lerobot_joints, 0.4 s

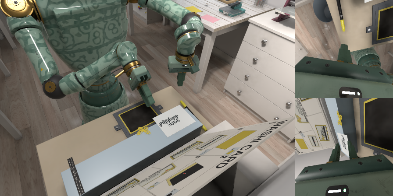R joints 58 4 -67 103 31 -117 15, 564 28 113, 85 -1 -53, -53 0 -85, 24. L joints 71 37 -56 99 120 -137 75, 518 208 85, 1 0 -100, -49 -87 0, 0. Torso joints 272. Base. Camera 945 -219 616, -58 36 -73, 53 85 0
{"right_j1.pos": 57.8, "right_j2.pos": 4.0, "right_j3.pos": -66.8, "right_j4.pos": 102.9, "right_j5.pos": 30.9, "right_j6.pos": -117.1, "right_j7.pos": 15.2, "right_grip.pos": 22, "left_j1.pos": 71.0, "left_j2.pos": 36.7, "left_j3.pos": -55.8, "left_j4.pos": 99.0, "left_j5.pos": 120.3, "left_j6.pos": -137.5, "left_j7.pos": 74.8, "left_grip.pos": 0, "t1.pos": 271.9, "forward.pos": 0.0, "left.pos": 0.0, "turn_left.pos": 0.0}

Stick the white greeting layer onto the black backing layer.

{"right_j1.pos": 58.6, "right_j2.pos": 6.1, "right_j3.pos": -72.2, "right_j4.pos": 102.0, "right_j5.pos": 23.0, "right_j6.pos": -111.6, "right_j7.pos": 18.1, "right_grip.pos": 22, "left_j1.pos": 71.1, "left_j2.pos": 36.7, "left_j3.pos": -55.8, "left_j4.pos": 99.0, "left_j5.pos": 120.3, "left_j6.pos": -137.5, "left_j7.pos": 74.8, "left_grip.pos": 0, "t1.pos": 271.8, "forward.pos": -0.1, "left.pos": 0.1, "turn_left.pos": 0.0}
